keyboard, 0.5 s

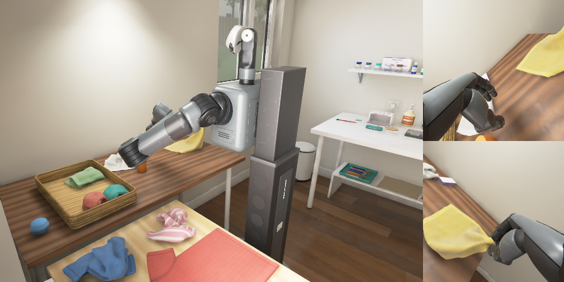R -30 488 1594, -7 100 4, -82 -8 57, 0, tips 16 41 121, 24 55 124, 6 57 123, -13 53 121. L -279 511 1299, 0 100 1, 62 1 -79, 44, tips 17 -16 124, 26 -77 125, 6 -77 125, -15 -78 121. Base. Camera 1378, 1 36 93, 100 -2 0

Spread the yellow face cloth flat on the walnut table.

R> a13 r15 s16 e2 L> d4 f1 w2 i4 q1 l5 z3 thumb 0 1 0 index 0 -2 0 middle 0 -2 0 ring 0 -2 0
